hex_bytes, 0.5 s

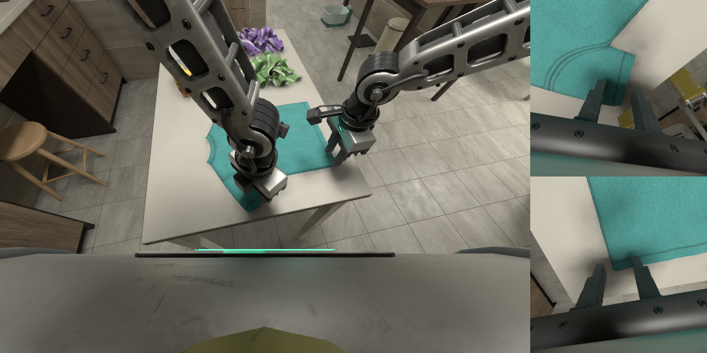R 180 385 268, 0 100 0, -21 0 98, 36. L -15 385 165, 0 100 0, 69 0 -72, 36. Base. Head 0 62. Camera 1267, 0 88 47, 100 0 0

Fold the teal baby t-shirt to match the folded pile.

7FD80F92D800800800AC37FE7F792B800800800AC3800800800800800
